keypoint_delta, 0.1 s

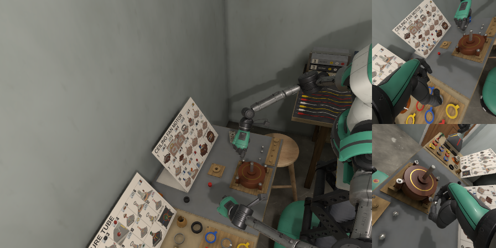R 147 1157 918, 1 100 0, -44 0 -90, 3, tips 17 34 105, 18 59 107, 7 45 63, -10 43 56, -22 42 51. L 55 1047 540, 16 98 8, 52 -1 -85, 31, tips 16 -15 107, 16 -78 108, 6 -44 75, -10 -40 66, -22 -39 59. Base. Camera 1235, -9 70 71, 99 13 0

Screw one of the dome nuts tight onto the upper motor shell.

R484503478497500496502500503t500503499i501496498m500500500r500499500l501499501 L500500500502500496497500503t500500501i500500501m499500500r500500500l500500500 B500500500
